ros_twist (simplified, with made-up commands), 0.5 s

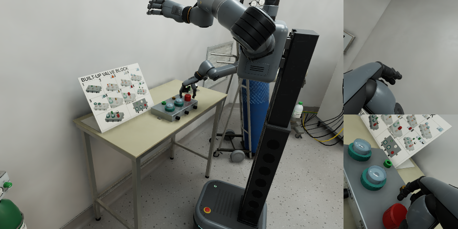R 432 -123 928, 0 -1 -100, 96 27 -1, 41, tips 17 7 123, 27 86 125, 6 44 74, -13 41 66. L 494 167 1439, 74 -64 -21, -67 -67 -32, 96, tips 17 13 122, 29 -106 123, 6 -107 125, -18 -107 121. Base. Camera 30 1163 1493, 32 -82 -47, -92 -39 5

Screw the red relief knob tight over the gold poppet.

right_twist: {linear: {x: 0.003, y: 0.006, z: 0.000}, angular: {x: 0.00, y: 0.01, z: 1.45}}
right_gripper: {position: 0.041}
right_thumb: {thumb_x: 0.000, thumb_y: 0.000, thumb_z: 0.000}
right_index: {index_x: 0.000, index_y: 0.000, index_z: 0.000}
right_middle: {middle_x: 0.000, middle_y: 0.000, middle_z: 0.000}
right_ring: {ring_x: 0.000, ring_y: 0.000, ring_z: 0.000}
left_twist: {linear: {x: 0.000, y: -0.002, z: 0.001}, angular: {x: 0.00, y: 0.00, z: 0.00}}
left_gripper: {position: 0.096}
left_thumb: {thumb_x: 0.000, thumb_y: 0.000, thumb_z: 0.000}
left_index: {index_x: 0.000, index_y: 0.000, index_z: 0.000}
left_middle: {middle_x: 0.000, middle_y: 0.000, middle_z: 0.000}
left_ring: {ring_x: 0.000, ring_y: 0.000, ring_z: 0.000}
cmd_vel: {linear: {x: 0.000, y: 0.000}, angular: {z: 0.000}}
